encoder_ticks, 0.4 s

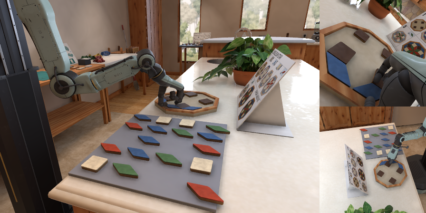R joints -15 4 108 13 -76 -20, 551 194 944, 1 0 -100, 81 59 1, 23, tips 22 27 129, 23 84 131, 8 54 75, -13 51 67. Torso joints 772. Base. Camera 692 -722 1297, -20 91 -36, 98 20 -3
1874,2091,3272,2196,1181,1819,23,22,27,129,23,84,131,8,54,75,-13,51,67,772,0,0,2048

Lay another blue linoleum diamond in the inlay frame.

1931,2081,3323,2227,1129,1778,26,22,25,129,22,87,131,8,54,83,-13,51,76,772,0,0,2048
